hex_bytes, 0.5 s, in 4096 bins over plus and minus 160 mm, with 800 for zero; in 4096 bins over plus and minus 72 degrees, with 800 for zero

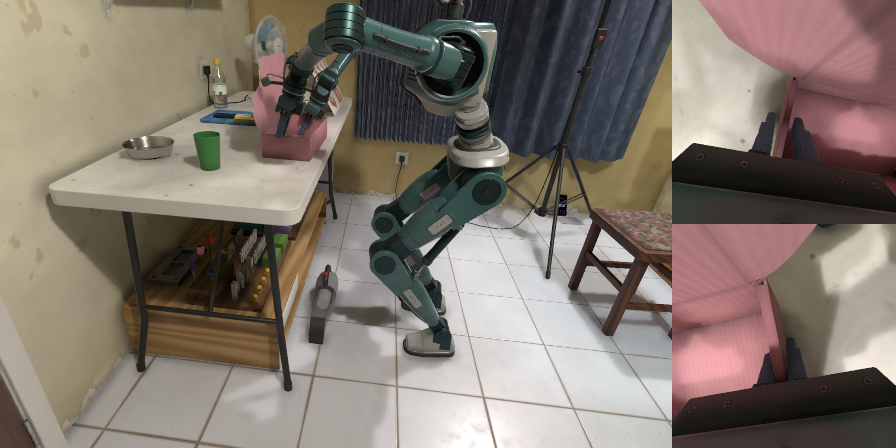R -113 392 1498, -44 89 7, 17 0 99, 9. L -159 327 1214, -31 95 6, 18 0 98, 24. Base. Camera 1153, 2 47 88, 100 -4 0

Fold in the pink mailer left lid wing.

800800800800800800FFF8E26AE6C074B79DB1BD16800800800
